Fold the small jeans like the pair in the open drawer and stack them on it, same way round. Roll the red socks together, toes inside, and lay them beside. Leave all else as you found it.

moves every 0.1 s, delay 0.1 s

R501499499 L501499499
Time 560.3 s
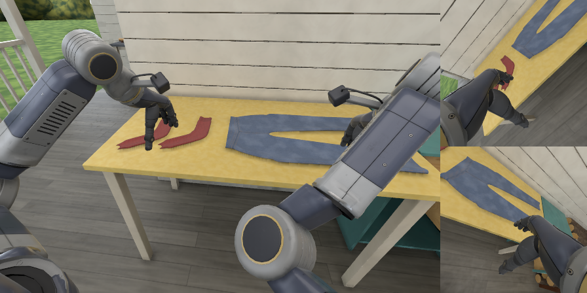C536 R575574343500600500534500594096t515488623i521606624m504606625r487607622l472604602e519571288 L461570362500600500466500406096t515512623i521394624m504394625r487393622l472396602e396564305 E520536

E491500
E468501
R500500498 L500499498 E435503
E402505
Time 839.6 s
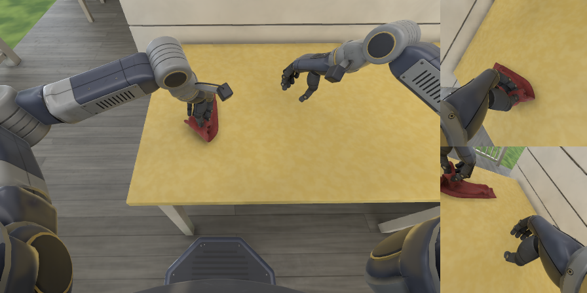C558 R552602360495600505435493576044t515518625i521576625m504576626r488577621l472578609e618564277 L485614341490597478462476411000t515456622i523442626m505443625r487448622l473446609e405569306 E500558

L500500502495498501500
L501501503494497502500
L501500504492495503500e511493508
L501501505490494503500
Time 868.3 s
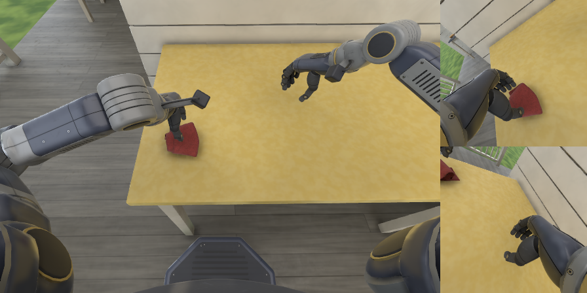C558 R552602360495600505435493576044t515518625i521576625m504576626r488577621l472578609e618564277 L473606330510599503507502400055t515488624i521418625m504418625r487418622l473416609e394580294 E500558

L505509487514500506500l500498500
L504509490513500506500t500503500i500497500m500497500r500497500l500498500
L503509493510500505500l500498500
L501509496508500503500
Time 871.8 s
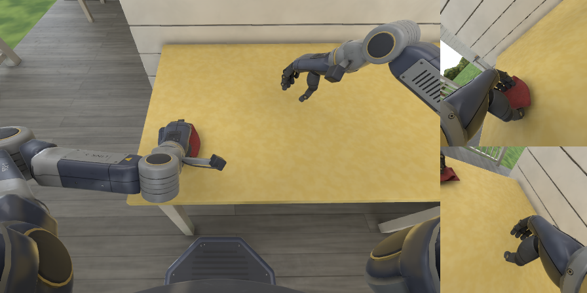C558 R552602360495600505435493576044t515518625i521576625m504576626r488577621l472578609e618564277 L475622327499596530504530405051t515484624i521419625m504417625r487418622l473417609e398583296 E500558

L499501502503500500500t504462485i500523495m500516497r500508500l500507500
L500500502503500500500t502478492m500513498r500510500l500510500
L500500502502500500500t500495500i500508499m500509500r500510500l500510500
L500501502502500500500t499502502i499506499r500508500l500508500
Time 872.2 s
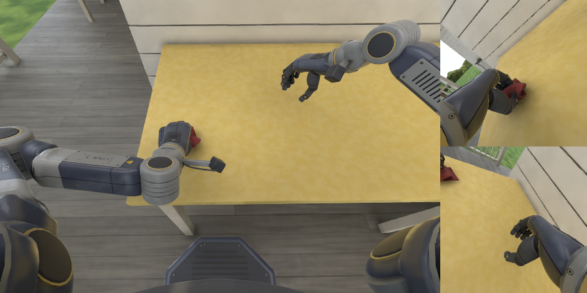C558 R552602360495600505435493576044t515518625i521576625m504576626r488577621l472578609e618564277 L475622329499594534504534406006t518454617i521435623m504431623r487427622l473426609e398583296 E500558

L499501502503500500500t499506504i499503500m500502501r500504500l500503500
L499501502503500500500t498513505i500499501m500500501r500501500
L499501502502500500500t498517505i500495502m500498502r500498500l500498500
L500501501502500500500t498516503m500497501
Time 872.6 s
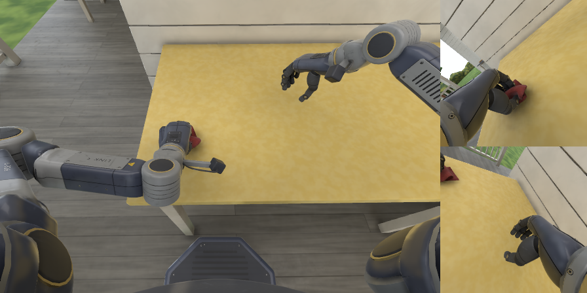C558 R552602360495600505435493576044t515518625i521576625m504576626r488577621l472578609e618564277 L474623330498593537503537407014t516464622i521435625m504433624r487432622l473431609e398583296 E500558

L500501501502500500500t499512502
Lt499508501m499498501
Lt500508501
hold
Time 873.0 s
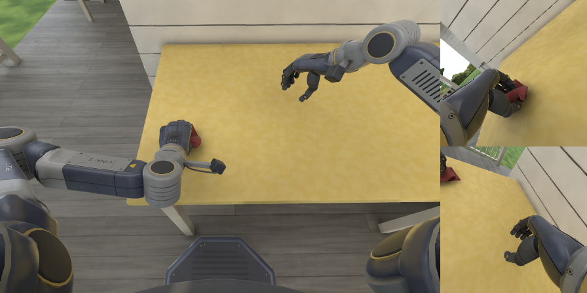C558 R552602360495600505435493576044t515518625i521576625m504576626r488577621l472578609e618564277 L475622331499592539503539408027t515473624i521431626m504431625r487430622l473429609e398583296 E500558

Lt500508501
Lt500505501i500502500r501503500l500502500
L499502499503500500500t501495499i500505499m501503499r501507500l500506500
L498502499506499500500t501485496i500510497m501505498
L498502500508499500500t503472491i500515495m501509497r500505500l500504500
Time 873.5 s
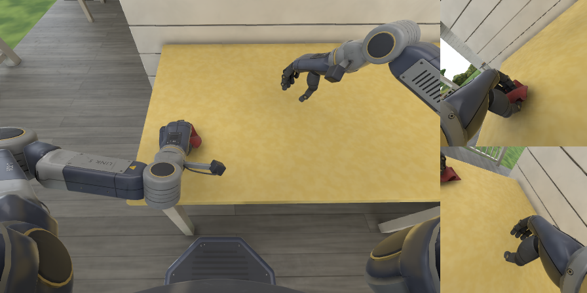C558 R552602360495600505435493576044t515518625i521576625m504576626r488577621l472578609e618564277 L474622331498591542504542409024t515472623i521435625m504432625r488434622l473433609e398583296 E500558

L499501500508500501500t504466485i500519493m500511497r500503500l500503500e504499504
L500501500507500501500t504471485i499518493m500510497r500504499l500503500
L500500500507500500500t504472485i499519493m500510497r500505499l500503500
L499501500506500500500t504471484i499521492m500511496r500505499l500503500
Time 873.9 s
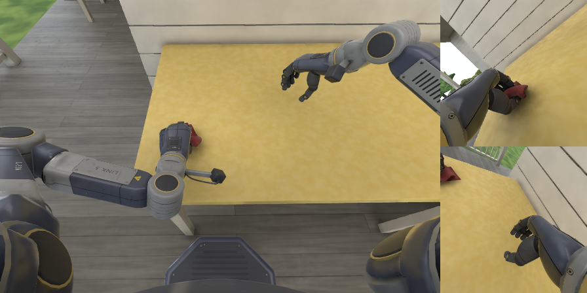C558 R552602360495600505435493576044t515518625i521576625m504576626r488577621l472578609e618564277 L474623331497585552503552415006t516459621i520439624m504437624r488437622l473437609e400583297 E500558

L499501501505500500500t504471483i500522491m500511496r500505500l500503500
L500501501505500500500t504469483i498523491m501512496r500505500l500504500
L500501501504500500500m501512496r500505499
L500501501502500500500t504468482m501513495r500505499l500503500
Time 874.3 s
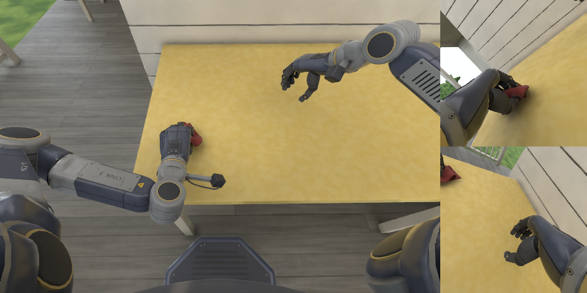C558 R552602360495600505435493576044t515518625i521576625m504576626r488577621l472578609e618564277 L474623332497580559503559420004t517460621i526442625m505439625r487441623l473442609e401585298 E500558

Lt504467481i493522490m500514494r500506499l500502500
Lt504466481l500502500
L499500499r501509496
Li494523489m501514494r502509496l500501500
Lt504465480l500501500
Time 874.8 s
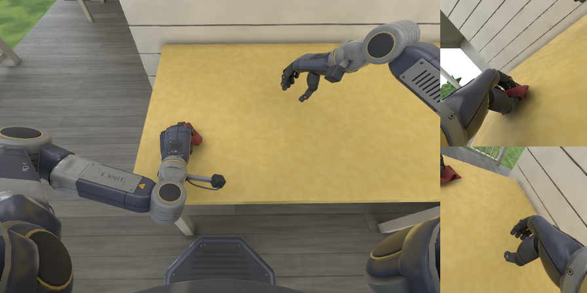C558 R552602360495600505435493576044t515518625i521576625m504576626r488577621l472578609e618564277 L474623333497580560503560420004t517459622i526441625m504439625r487443623l473444609e401585298 E500558

Li495524489r501506497l500501500
Li497525489m500514494
Ll500501500
Lt505465479i497526488m500515494
Li497526488r501505498l500501500
Lt505464479l500501500
hold
Li497526488m501515493l500501500
hold
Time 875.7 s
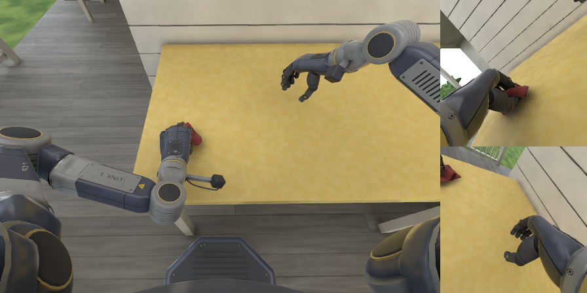C558 R552602360495600505435493576044t515518625i521576625m504576626r488577621l472578609e618564277 L474623333497580560503560420003t516459622i521441626m503440626r488445621l473447609e401584298 E500558

Li497527487
hold
hold
hold
hold
Lt504464478
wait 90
L499500500499499499500
L499498501497498497500
L498496501495498496500
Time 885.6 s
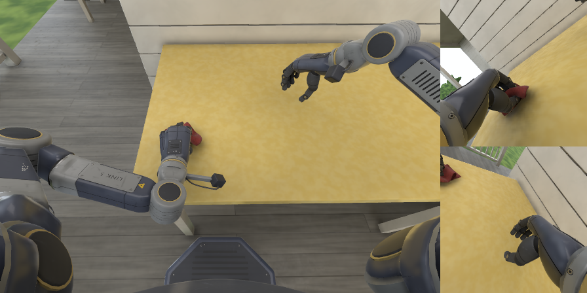C558 R552602360495600505435493576044t515518625i521576625m504576626r488577621l472578609e618564277 L474623333498581559505559419003t517459622i522441626m503441626r488446621l473447609e401585298 E500558

L497495502493498495500
L497493503492497493500m502515493
L497492503490496491500e490498492
L497492503489496490500e490498491
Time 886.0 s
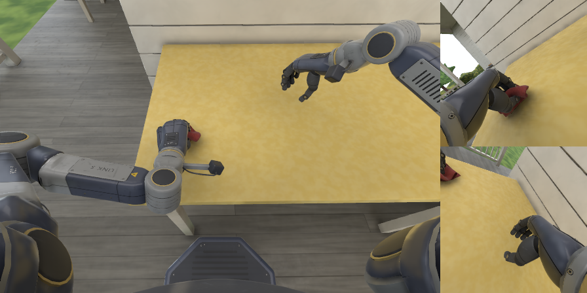C558 R552602360495600505435493576044t515518625i521576625m504576626r488577621l472578609e618564277 L474620334503587549513549414003t517459622i522441626m504441626r488447621l473447609e398585295 E500558

L496491504488496489500l500501500e489500488
L496492504487495489500e490502489
L496493504487495489500t504463478
L496495504489494488500
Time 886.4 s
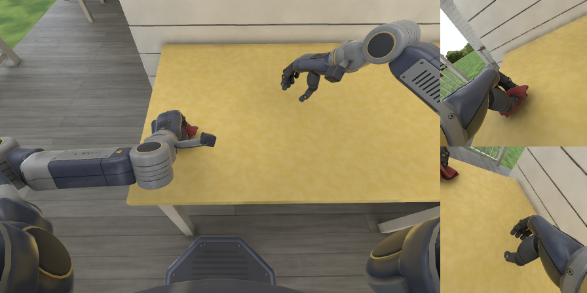C558 R552602360495600505435493576044t515518625i521576625m504576626r488577621l472578609e618564277 L473617335515593533525528407003t517459623i522442626m505442626r488447621l473448609e394584291 E500558

L495495504490493487500
L495496504490492487500
L495497504490492487500i497527487
L495498504491492487500e497507490
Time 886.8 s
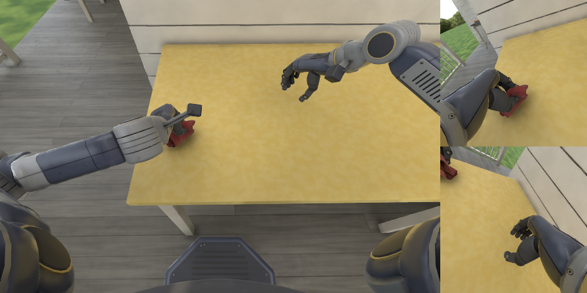C558 R552602360495600505435493576044t515518625i521576625m504576626r488577621l472578609e618564277 L471616337530593520539507408002t518459623i522442626m505442626r488448620l473448609e392588285 E500558

L495498504491492487500
L495499504490492487500m500514493
L495499504490493487500
L495500505488496489500
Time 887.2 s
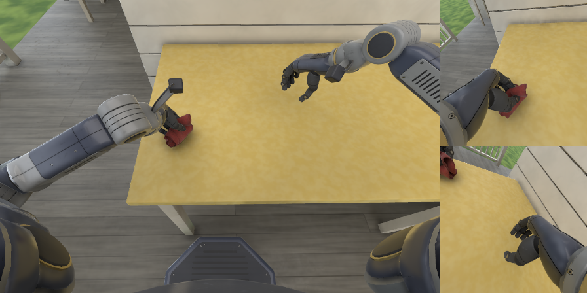C558 R552602360495600505435493576044t515518625i521576625m504576626r488577621l472578609e618564277 L470615338549587510549482415002t517459623i521441626m505443626r488448620l473448609e391593280 E500558

L495501506486498490500
L495501506485499490500e500498502
L495501506485500491500e499496503
L494502506485500491500
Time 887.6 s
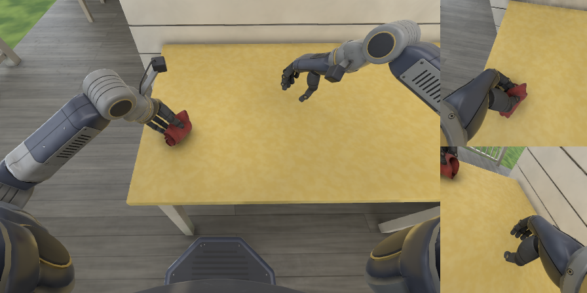C558 R552602360495600505435493576044t515518625i521576625m504576626r488577621l472578609e618564277 L469615340560580495547459422002t518459623i521442626m505443626r488448620l473448609e391593279 E500558

L494503506484500491500
L494503507484500491500
L494503507485500491500
L495503506487500492500
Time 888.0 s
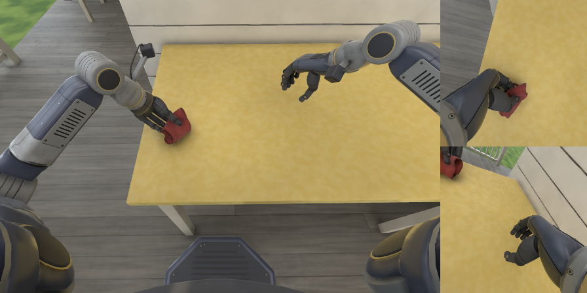C558 R552602360495600505435493576044t515518625i521576625m504576626r488577621l472578609e618564277 L467616343571567477539436434002t517459623i521442626m505443625r488449620l473448609e392593281 E500558

L496503504488500493500t504462477
L496503503490500494500
L497502503492500495500
L498502502494500497500
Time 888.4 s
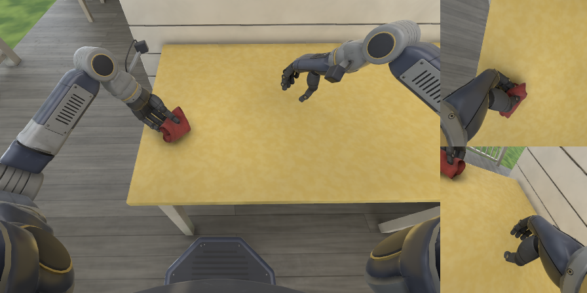C558 R552602360495600505435493576044t515518625i521576625m504576626r488577621l472578609e618564277 L465617345577553465531421448001t518459623i521442626m505443625r488449620l473448609e395594284 E500558

L498501501496500498500
L499500501i499528487
hold
L500500499500500500500l500501500
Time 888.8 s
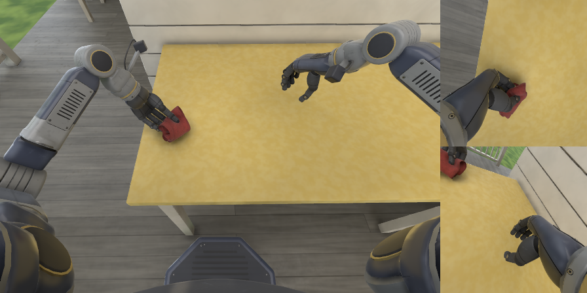C558 R552602360495600505435493576044t515518625i521576625m504576626r488577621l472578609e618564277 L465617346578550463529418450002t518459623i520442626m505443625r488449620l473448609e395594285 E500558

Lm500514494
hold
Li499528487
Lt504461477m499514493
Ll500501500
hold
Lt504461476i498529486
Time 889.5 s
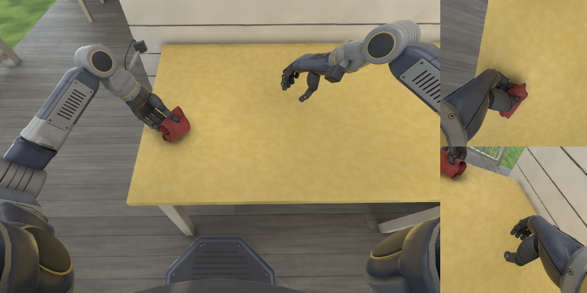C558 R552602360495600505435493576044t515518625i521576625m504576626r488577621l472578609e618564277 L465617345578550463529418451001t518459623i521442627m503444626r488449620l473450609e395594285 E500558

hold
hold
Lm502514493
Lt503460476
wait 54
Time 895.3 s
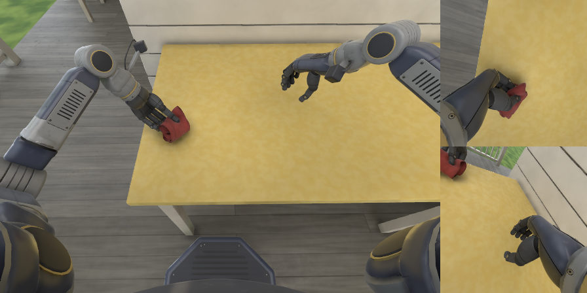C558 R552602360495600505435493576044t515518625i521576625m504576626r488577621l472578609e618564277 L465617345578550463529418451000t519459624i522442627m504445626r488449620l473450609e395594285 E500558

hold
hold
hold
hold
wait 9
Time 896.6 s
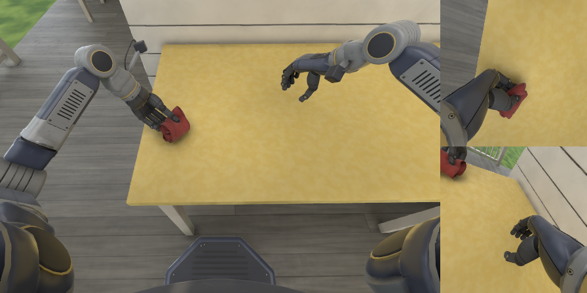C558 R552602360495600505435493576044t515518625i521576625m504576626r488577621l472578609e618564277 L465617345578550463529418451000t519459624i522442627m504445626r488449620l473450609e395594285 E500558

L500498499
L500495499500501500500
L501492499500502500500
L502490499500503500500e499490507
L503487499500503500500
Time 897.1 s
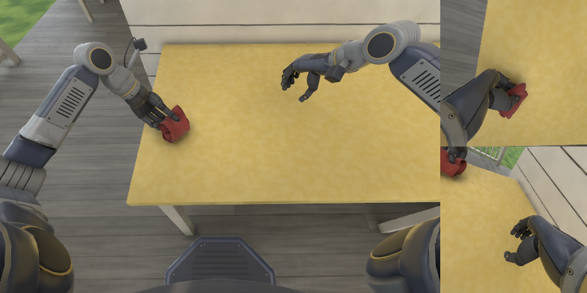C558 R552602360495600505435493576044t515518625i521576625m504576626r488577621l472578609e618564277 L465615345578550462528418450000t519459624i522442627m504445626r488449620l473450609e395591287 E500558

L505486499500504500500
L507486499500505500500
L508487500501506501500
L509488500501506501500
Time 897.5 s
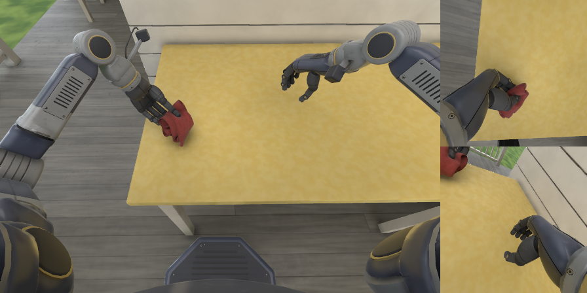C558 R552602360495600505435493576044t515518625i521576625m504576626r488577621l472578609e618564277 L467610345575550457526418449000t519459624i522442627m504445626r488449620l473450609e396588290 E500558

L511489500501506500500
L511491500501505500500
L510493500501504500500
L508494500501503500500
